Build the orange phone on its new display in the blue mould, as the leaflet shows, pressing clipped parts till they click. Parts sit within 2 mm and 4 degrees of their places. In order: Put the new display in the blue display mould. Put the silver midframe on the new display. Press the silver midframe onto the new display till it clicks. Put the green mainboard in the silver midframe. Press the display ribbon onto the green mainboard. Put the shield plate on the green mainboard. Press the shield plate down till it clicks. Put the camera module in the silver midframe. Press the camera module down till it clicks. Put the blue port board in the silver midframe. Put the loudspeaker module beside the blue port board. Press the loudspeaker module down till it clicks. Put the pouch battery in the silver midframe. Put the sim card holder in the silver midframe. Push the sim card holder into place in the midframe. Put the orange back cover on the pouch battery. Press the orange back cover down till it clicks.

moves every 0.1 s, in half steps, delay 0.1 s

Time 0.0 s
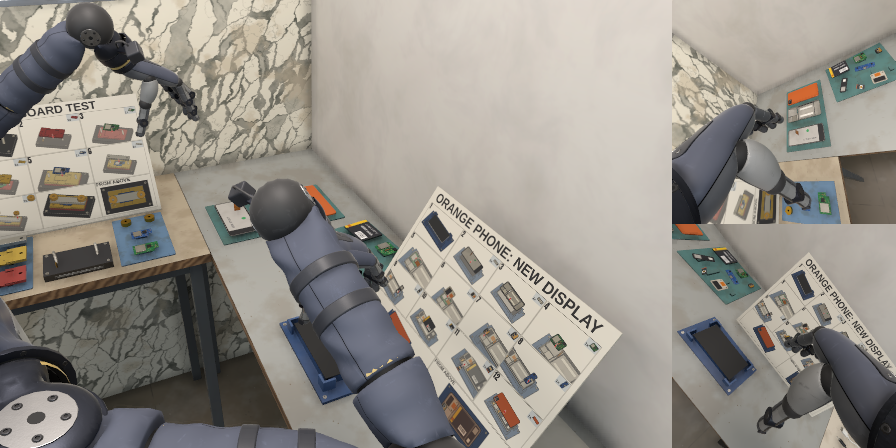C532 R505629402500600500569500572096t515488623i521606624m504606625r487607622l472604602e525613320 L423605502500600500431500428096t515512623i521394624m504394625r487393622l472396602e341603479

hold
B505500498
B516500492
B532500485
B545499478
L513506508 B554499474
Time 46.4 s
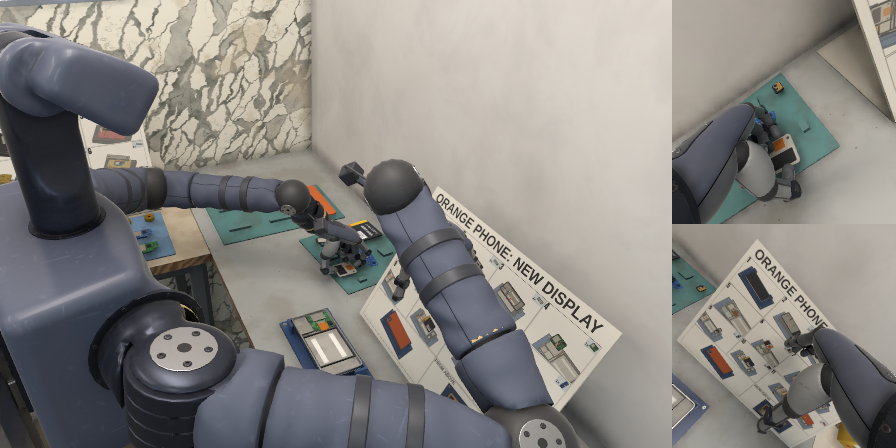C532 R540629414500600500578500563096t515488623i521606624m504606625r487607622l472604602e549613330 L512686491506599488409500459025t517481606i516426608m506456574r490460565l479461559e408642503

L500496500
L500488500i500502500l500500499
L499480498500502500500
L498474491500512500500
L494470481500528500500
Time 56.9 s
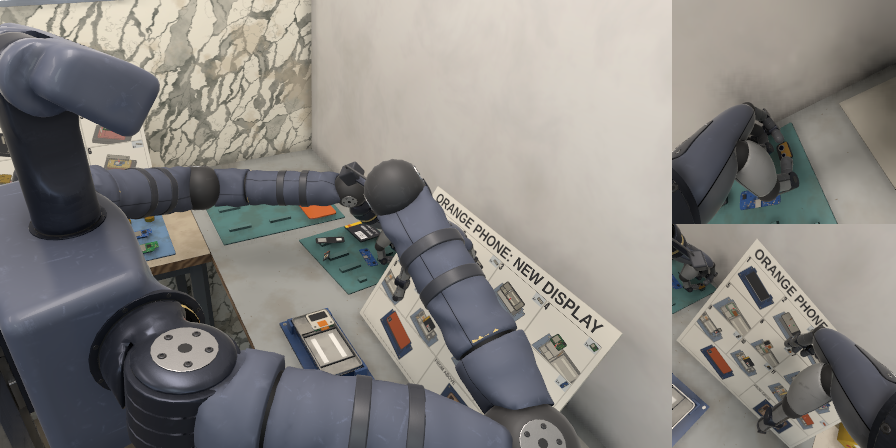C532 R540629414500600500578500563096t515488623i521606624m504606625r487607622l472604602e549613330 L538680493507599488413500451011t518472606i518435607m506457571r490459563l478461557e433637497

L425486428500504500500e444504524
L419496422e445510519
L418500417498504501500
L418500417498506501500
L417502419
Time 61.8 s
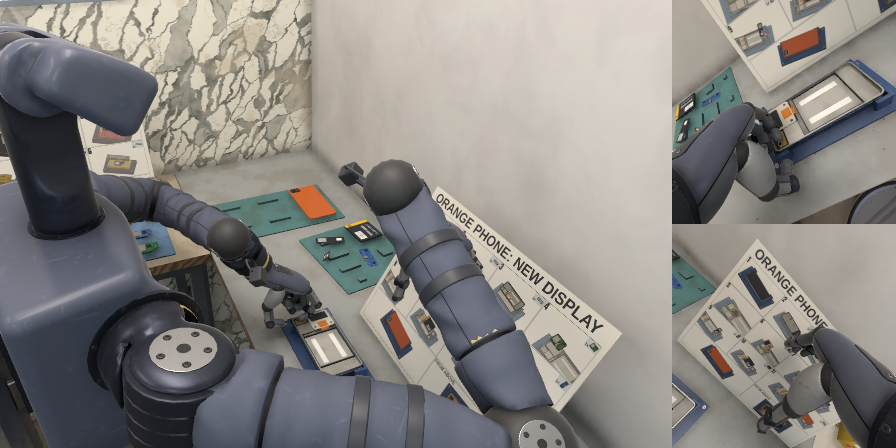C532 R540629414500600500578500563096t515488623i521606624m504606625r487607622l472604602e549613330 L486680443500599485409493459017t517475606i517430609m506457574r490460566l479461559e411646501

L548476572500512497500i500501499
L556488586500514497500
L558498590500516497500i500502499
L561502590502516496500
L560504588502514496500
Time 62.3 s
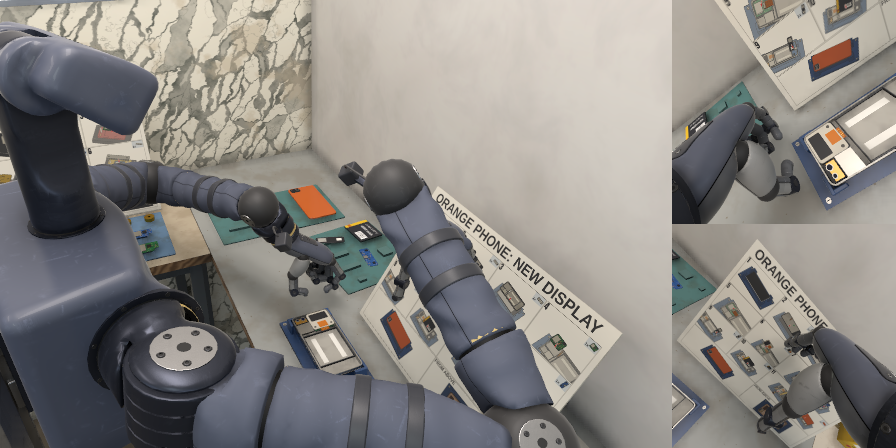C532 R540628414500600500578500563096t515488623i521606624m504606625r487607622l472604602e549613330 L500676463499599485405495470017t517476606i517430608m506457574r490460566l479461559e408638505

L560504588502514496500
L560504588502514496500
L560504588502514496500
L559506587500514497500e536486498
L559510587500514497500
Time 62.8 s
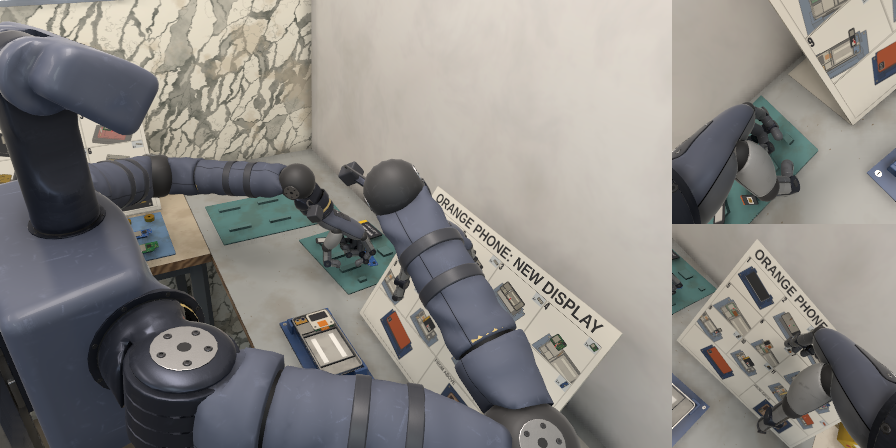C532 R540628414500600500578500563096t515488623i521606624m504606625r487607622l472604602e549613330 L516677487500599486401497483017t517475606i517431608m506457574r490460566l479461559e414634505

L556516581502514496500
L541526557502512496500
L523534533
L509524513502502499500
hold
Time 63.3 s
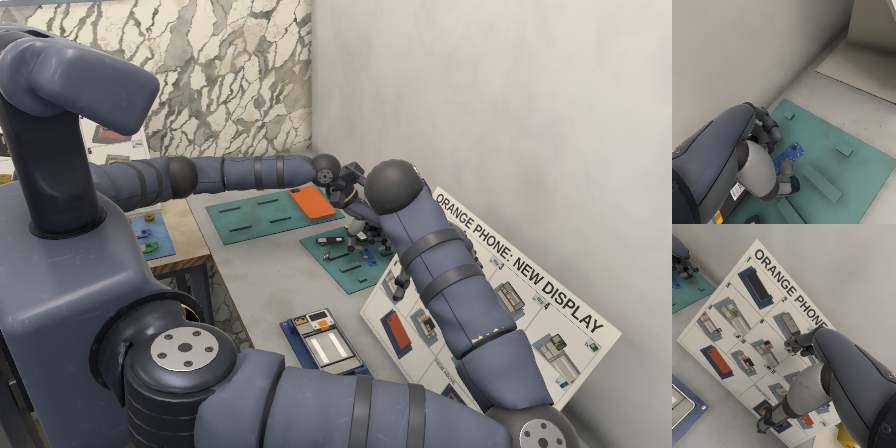C532 R540629414500600500578500563096t515488623i521606624m504606625r487607622l472604602e549613330 L527684503500599486400499492017t517475606i517431608m506457574r490460566l479461559e423636502

hold
hold
L500514500
L499526498
L499526498
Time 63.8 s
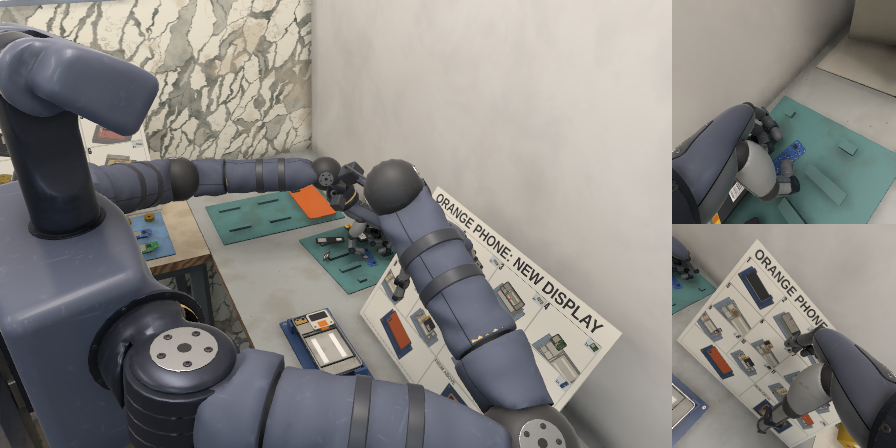C532 R540628414500600500578500563096t515488623i521606624m504606625r487607622l472604602e549613330 L527686503501599486400500493017t517475606i517431608m506457574r490460566l479461559e423637501

L500516500
hold
hold
hold
hold
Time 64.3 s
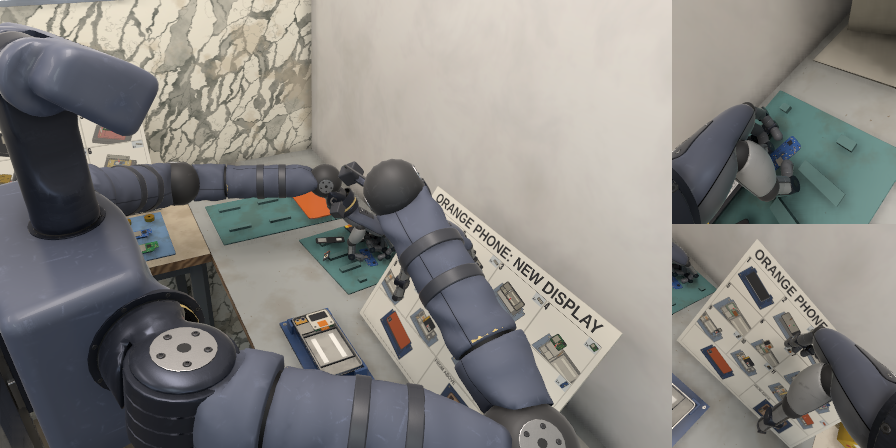C532 R540628414500600500578500563096t515488623i521606624m504606625r487607622l472604602e549613330 L527688503501599486400500493017t517475606i517431608m506457574r490460566l479461559e423638501

Lt501496500i501505500
hold
hold
Lt500497500i500505500
hold
hold
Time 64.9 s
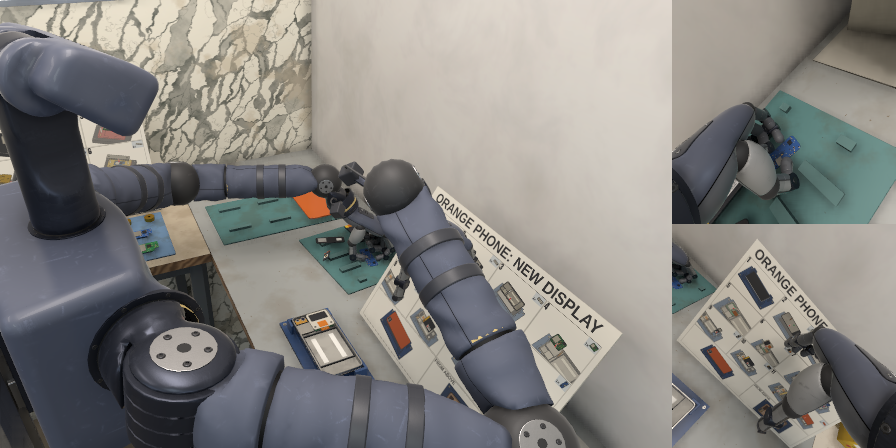C532 R540628414500600500578500563096t515488623i521606624m504606625r487607622l472604602e549613330 L527688503501599486400500493010t517472606i518436608m506457574r490460566l479461559e423638501

L500504500t500501500i500501500
Lt500498499i501503498m500500498r500499498l500500499
L500502500m500500497r500500497l500500497
L500498500t500497499i500504499m500500497
L500490500i500504499m500500497r500500497
L500482500m500500497r500500497l501499498
